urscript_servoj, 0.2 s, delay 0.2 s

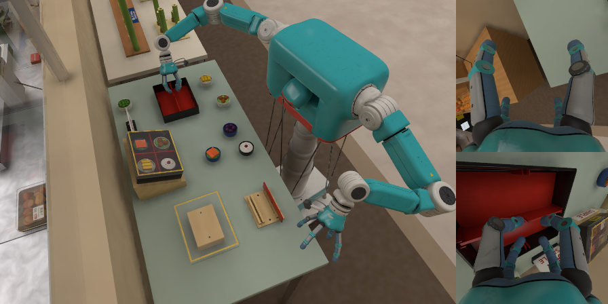R joints 39 86 -50 79 127 -68 -42, 450 -480 80, 16 54 -83, 80 42 42, 39, tips 0 -26 123, 26 0 123, 0 26 124, -26 0 124. L joints 3 70 9 130 -128 87 -56, 414 466 154, 57 16 -81, 5 -99 -16, 126, tips 0 73 123, 73 0 123, 0 -73 123, -73 0 123. Torso joints 464. Base. Camera 805 621 1107, -29 -51 -81, -84 54 -3
servoj([0.6753, 1.4923, -0.8760, 1.3875, 2.2251, -1.1813, -0.7286]) # right
rq_move(176) # right
set_thumb([0.000, -0.026, 0.123]) # right
set_index([0.026, 0.000, 0.123]) # right
set_middle([0.000, 0.026, 0.124]) # right
set_ring([-0.026, 0.000, 0.124]) # right
servoj([0.0468, 1.2252, 0.1517, 2.2727, -2.2279, 1.5245, -0.9807]) # left
rq_move(0) # left
set_thumb([0.000, 0.073, 0.123]) # left
set_index([0.073, 0.000, 0.123]) # left
set_middle([0.000, -0.073, 0.123]) # left
set_ring([-0.073, 0.000, 0.123]) # left
set_torso([0.464])
set_base([0.000, 0.000, 0.0000])

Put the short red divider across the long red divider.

servoj([0.7398, 1.6019, -0.9241, 1.8335, 2.0194, -0.8849, -0.3366]) # right
rq_move(175) # right
set_index([0.027, 0.000, 0.123]) # right
set_middle([0.000, 0.027, 0.123]) # right
set_ring([-0.027, 0.000, 0.124]) # right
servoj([0.0459, 1.2246, 0.1517, 2.2725, -2.2284, 1.5236, -0.9811]) # left
set_base([0.000, 0.000, -0.0001])
